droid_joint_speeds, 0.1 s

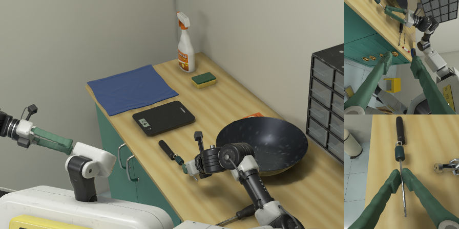R joints 90 23 -45 94 -64 -32 -101, 730 -41 59, 53 55 -65, 72 -69 0, 3. L joints 75 67 -17 106 -69 42 118, 538 299 231, 14 -93 -34, -43 -37 83, 40. Torso joints 370. Camera -717 -576 1310, 77 31 -55, 33 -94 -7

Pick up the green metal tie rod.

[0.17, 0.01, 0.07, 0.23, -0.37, 0.43, 0.05, 1.00, 0.16, -0.31, -0.18, -0.17, -0.09, 0.02, 0.17, 0.68, -0.001]
